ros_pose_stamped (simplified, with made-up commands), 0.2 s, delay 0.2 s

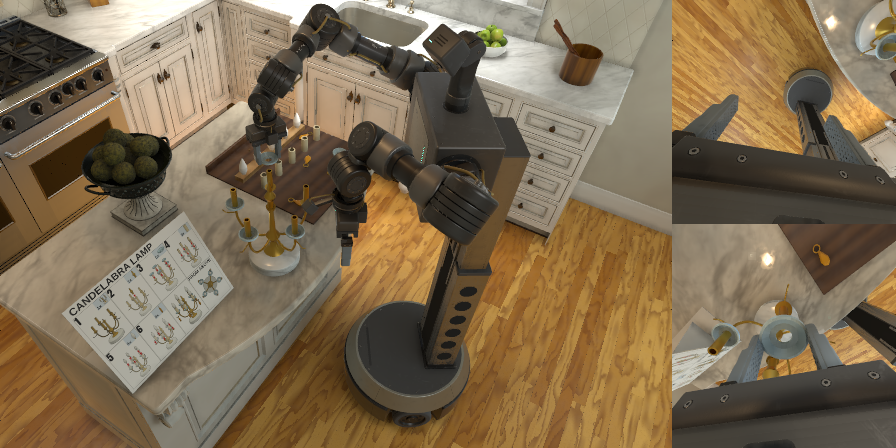R 565 -77 336, 0 0 -100, -87 -50 0, 54. L 360 360 441, 0 0 -100, 0 -100 0, 110. Base. Camera 444 1156 1341, -5 -69 -73, -100 4 4
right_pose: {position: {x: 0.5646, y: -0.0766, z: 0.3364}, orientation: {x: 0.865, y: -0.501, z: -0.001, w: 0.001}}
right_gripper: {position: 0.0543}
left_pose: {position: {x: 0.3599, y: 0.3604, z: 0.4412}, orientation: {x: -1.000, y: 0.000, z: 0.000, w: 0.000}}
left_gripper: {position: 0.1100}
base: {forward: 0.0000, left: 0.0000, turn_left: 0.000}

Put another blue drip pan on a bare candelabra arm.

right_pose: {position: {x: 0.5649, y: -0.0759, z: 0.3236}, orientation: {x: 0.865, y: -0.501, z: 0.000, w: 0.000}}
right_gripper: {position: 0.0470}
left_pose: {position: {x: 0.3598, y: 0.3607, z: 0.4411}, orientation: {x: -1.000, y: 0.000, z: 0.000, w: 0.000}}
base: {forward: -0.0001, left: 0.0000, turn_left: 0.000}
